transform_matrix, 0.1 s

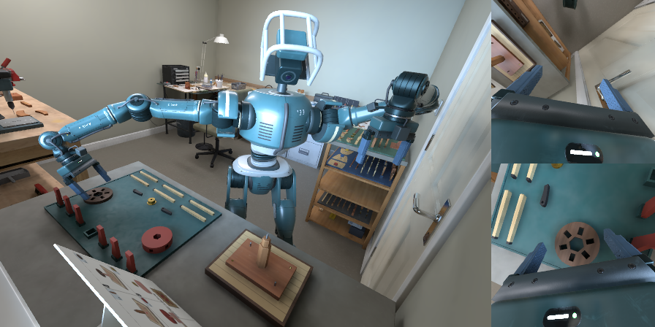R 180 -681 51, 11 56 -82, 98 -20 -1, 110. L 398 220 320, 0 0 -100, 0 100 0, 110. Base. Camera 944 -261 575, -88 15 -46, 11 99 10
right matrix: 0.167 0.980 0.105 0.180 0.806 -0.197 0.558 -0.681 0.568 -0.009 -0.823 0.051; gripper: 0.110
left matrix: -1.000 -0.001 0.000 0.398 -0.001 1.000 0.000 0.220 0.000 0.000 -1.000 0.320; gripper: 0.110
base: 0.000 0.000 0.000

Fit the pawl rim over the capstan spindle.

right matrix: 0.160 0.982 0.100 0.182 0.807 -0.189 0.559 -0.681 0.568 -0.009 -0.823 0.046
left matrix: -1.000 -0.001 0.000 0.399 -0.001 1.000 0.000 0.219 0.000 0.000 -1.000 0.320
